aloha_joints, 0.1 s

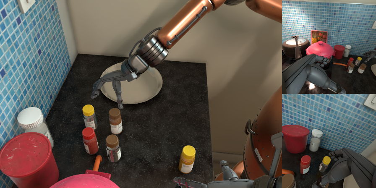R joints 1 63 21 75 -98 26 109, 686 5 173, 16 43 -89, 94 -33 1, 81, tips 13 -10 103, 18 89 104, 3 90 105, -11 90 102. L joints 36 3 0 131 86 32 -71, 422 292 304, 31 -71 -63, -88 -47 8, 81, tips 13 10 103, 18 -89 104, 3 -89 105, -11 -90 102. Torso joints 185. Camera 505 552 771, 9 -70 -71, -99 -13 0
[0.629, 0.056, -0.005, 2.290, 1.506, 0.553, -1.243, 1.00, 0.013, 0.010, 0.103, 0.018, -0.089, 0.104, 0.003, -0.089, 0.105, -0.011, -0.090, 0.102, 0.011, 1.095, 0.369, 1.304, -1.704, 0.452, 1.907, 1.00, 0.013, -0.010, 0.103, 0.018, 0.089, 0.104, 0.003, 0.090, 0.105, -0.011, 0.090, 0.102, 0.185]

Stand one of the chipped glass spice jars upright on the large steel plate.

[0.629, 0.056, -0.005, 2.290, 1.506, 0.553, -1.244, 1.00, 0.013, 0.010, 0.103, 0.018, -0.089, 0.104, 0.003, -0.089, 0.105, -0.011, -0.090, 0.102, -0.045, 1.196, 0.432, 1.177, -1.797, 0.612, 2.045, 1.00, 0.013, -0.010, 0.103, 0.018, 0.089, 0.104, 0.003, 0.090, 0.105, -0.011, 0.090, 0.102, 0.185]
